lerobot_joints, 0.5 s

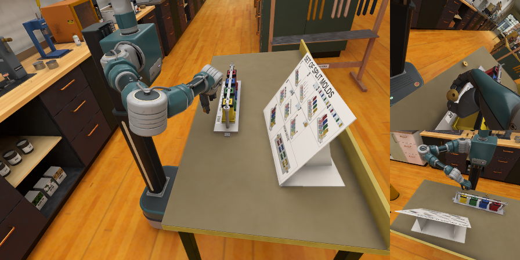R joints 90 52 -103 127 109 -52 -50, 327 -35 927, 0 0 -100, -40 92 0, 25, tips 15 27 124, 23 67 125, 7 68 124, -10 42 56, -22 41 51. Torso joints 691. Base. Camera 551 -836 1481, -27 73 -62, 96 23 -14
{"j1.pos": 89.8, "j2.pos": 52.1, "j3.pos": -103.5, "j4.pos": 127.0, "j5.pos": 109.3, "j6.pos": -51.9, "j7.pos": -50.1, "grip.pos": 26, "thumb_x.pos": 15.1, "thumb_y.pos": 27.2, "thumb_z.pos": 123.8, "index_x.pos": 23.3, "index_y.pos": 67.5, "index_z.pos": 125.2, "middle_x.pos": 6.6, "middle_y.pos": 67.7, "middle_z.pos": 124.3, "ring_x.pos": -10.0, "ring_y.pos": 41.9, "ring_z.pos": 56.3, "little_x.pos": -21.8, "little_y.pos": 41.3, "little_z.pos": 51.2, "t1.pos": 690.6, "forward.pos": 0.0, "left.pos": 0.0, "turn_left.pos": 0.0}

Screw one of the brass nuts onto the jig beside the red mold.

{"j1.pos": 94.5, "j2.pos": 29.4, "j3.pos": -93.5, "j4.pos": 101.2, "j5.pos": 129.4, "j6.pos": -78.7, "j7.pos": -78.0, "grip.pos": 11, "thumb_x.pos": 16.2, "thumb_y.pos": 39.5, "thumb_z.pos": 120.7, "index_x.pos": 22.4, "index_y.pos": 60.4, "index_z.pos": 123.9, "middle_x.pos": 6.4, "middle_y.pos": 62.3, "middle_z.pos": 122.5, "ring_x.pos": -10.0, "ring_y.pos": 42.5, "ring_z.pos": 55.7, "little_x.pos": -21.4, "little_y.pos": 41.4, "little_z.pos": 51.1, "t1.pos": 690.1, "forward.pos": 0.0, "left.pos": 0.0, "turn_left.pos": 0.0}
